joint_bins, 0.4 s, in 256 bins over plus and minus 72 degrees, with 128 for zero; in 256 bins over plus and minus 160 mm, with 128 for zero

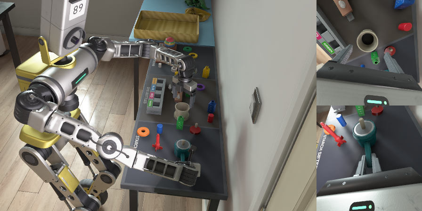R joints 67 -4 -43 12 -90 86 -105, 550 9 28, -24 75 -62, 95 31 0, 15. L joints 59 56 -53 99 -107 103 100, 452 321 113, 2 4 -100, 91 -42 0, 94. Torso joints 369. Base. Camera 706 -866 1022, -24 75 -62, 94 34 5

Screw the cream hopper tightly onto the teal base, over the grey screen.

128 128 128 128 128 128 128 0 125 131 130 126 131 126 135 217 128 128 128 128
